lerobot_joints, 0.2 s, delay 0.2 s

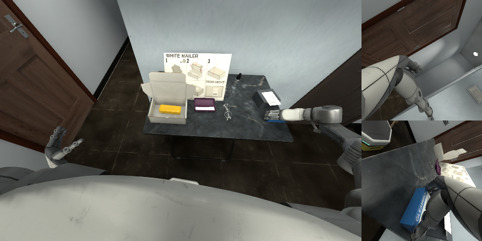R joints 39 55 -67 28 -25 66 20, 657 -526 24, 53 5 -85, -9 100 0, 104, tips 8 -16 130, 25 115 134, 6 109 135, -11 108 131. L joints -47 15 16 116 25 23 97, 281 546 187, 94 -29 17, -29 -96 -4, 104, tips 9 10 133, 25 -112 135, 7 -113 135, -11 -113 131. Torso joints 766. Base. Camera 119 10 701, 52 8 -85, 16 -99 0
{"right_j1.pos": 38.7, "right_j2.pos": 54.9, "right_j3.pos": -67.4, "right_j4.pos": 28.3, "right_j5.pos": -24.8, "right_j6.pos": 65.9, "right_j7.pos": 19.7, "right_grip.pos": 100, "right_thumb_x.pos": 8.0, "right_thumb_y.pos": -16.3, "right_thumb_z.pos": 130.3, "right_index_x.pos": 24.7, "right_index_y.pos": 115.3, "right_index_z.pos": 133.8, "right_middle_x.pos": 6.3, "right_middle_y.pos": 108.5, "right_middle_z.pos": 135.5, "right_ring_x.pos": -11.1, "right_ring_y.pos": 108.1, "right_ring_z.pos": 131.1, "left_j1.pos": -46.7, "left_j2.pos": 14.8, "left_j3.pos": 15.9, "left_j4.pos": 116.0, "left_j5.pos": 25.0, "left_j6.pos": 23.2, "left_j7.pos": 96.7, "left_grip.pos": 100, "left_thumb_x.pos": 8.8, "left_thumb_y.pos": 9.9, "left_thumb_z.pos": 133.1, "left_index_x.pos": 24.9, "left_index_y.pos": -112.5, "left_index_z.pos": 134.8, "left_middle_x.pos": 6.5, "left_middle_y.pos": -112.5, "left_middle_z.pos": 135.3, "left_ring_x.pos": -11.4, "left_ring_y.pos": -113.2, "left_ring_z.pos": 131.3, "t1.pos": 766.3, "forward.pos": 0.0, "left.pos": 0.0, "turn_left.pos": 0.0}

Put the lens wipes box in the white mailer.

{"right_j1.pos": 38.3, "right_j2.pos": 56.9, "right_j3.pos": -66.9, "right_j4.pos": 32.1, "right_j5.pos": -25.5, "right_j6.pos": 64.6, "right_j7.pos": 20.9, "right_grip.pos": 90, "right_thumb_x.pos": 6.2, "right_thumb_y.pos": 4.4, "right_thumb_z.pos": 133.7, "right_index_x.pos": 24.6, "right_index_y.pos": 98.8, "right_index_z.pos": 137.9, "right_middle_x.pos": 6.2, "right_middle_y.pos": 104.6, "right_middle_z.pos": 135.3, "right_ring_x.pos": -11.1, "right_ring_y.pos": 108.5, "right_ring_z.pos": 131.3, "left_j1.pos": -46.2, "left_j2.pos": 15.7, "left_j3.pos": 15.5, "left_j4.pos": 115.6, "left_j5.pos": 23.3, "left_j6.pos": 24.4, "left_j7.pos": 94.7, "left_grip.pos": 98, "left_thumb_x.pos": 8.8, "left_thumb_y.pos": 4.9, "left_thumb_z.pos": 134.1, "left_index_x.pos": 24.9, "left_index_y.pos": -109.5, "left_index_z.pos": 135.8, "left_middle_x.pos": 6.5, "left_middle_y.pos": -110.5, "left_middle_z.pos": 135.3, "left_ring_x.pos": -11.4, "left_ring_y.pos": -112.2, "left_ring_z.pos": 131.3, "t1.pos": 766.2, "forward.pos": -0.1, "left.pos": 0.1, "turn_left.pos": 0.0}
